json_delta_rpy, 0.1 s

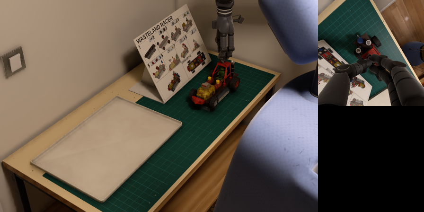R 851 -597 184, -7 1 -100, -91 41 7, 0, tips 0 -9 176, 15 8 178, -15 5 176. Base. Camera -299 648 1151, 63 -50 -59, -62 -78 -1

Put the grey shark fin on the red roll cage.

{"arm": {"position": {"x": 0.0, "y": -0.7, "z": -1.0}, "rotation": {"roll": 0.2, "pitch": -0.1, "yaw": 0.2}}}
